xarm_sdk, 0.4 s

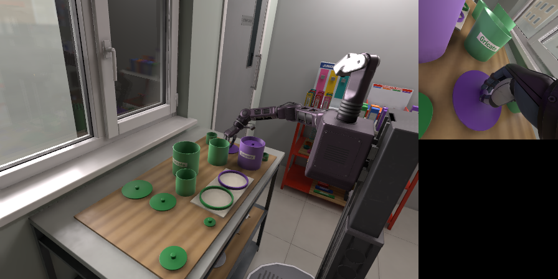R 570 -253 32, 3 7 -100, 42 91 8, 10, tips 13 27 105, 20 48 106, 6 49 106, -8 34 56, -18 33 50. Base. Camera 66 904 667, 43 -79 -43, -85 -52 9
arm.set_servo_cartesian([570.3, -253.3, 31.7, 175.4, 0.0, 155.2])
arm.set_gripper_position(101)
arm.move_thumb(12.5, 26.6, 104.7)
arm.move_index(20.0, 48.3, 105.8)
arm.move_middle(5.6, 49.3, 105.6)
arm.move_ring(-8.1, 34.1, 55.5)
arm.move_little(-18.0, 33.2, 49.5)
base.move(0.0, 0.0, 0.0)

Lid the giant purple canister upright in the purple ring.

arm.set_servo_cartesian([569.8, -253.2, 46.2, 175.4, 0.0, 155.2])
arm.set_gripper_position(0)
arm.move_thumb(14.5, 40.2, 100.6)
arm.move_index(18.3, 41.9, 103.0)
arm.move_middle(4.6, 44.6, 102.4)
arm.move_ring(-8.1, 34.1, 51.2)
arm.move_little(-17.1, 33.7, 46.7)
base.move(0.0, 0.1, 0.0)
